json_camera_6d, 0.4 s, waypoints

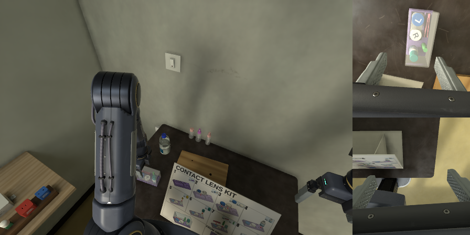R 401 243 425, 0 73 69, 91 28 -29, 110. L -158 251 785, 0 72 69, 33 -65 68, 74. Base. Camera 1590, 0 -72 -69
{"right": {"position": [0.401, 0.243, 0.425], "rotation": [0.404, -0.630, 0.664, 0.915, 0.277, -0.293], "gripper": 0.110}, "left": {"position": [-0.158, 0.251, 0.785], "rotation": [-0.946, -0.224, 0.236, 0.325, -0.653, 0.683], "gripper": 0.074}, "base": [0.000, 0.000, 0.000]}

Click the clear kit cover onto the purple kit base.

{"done": true}
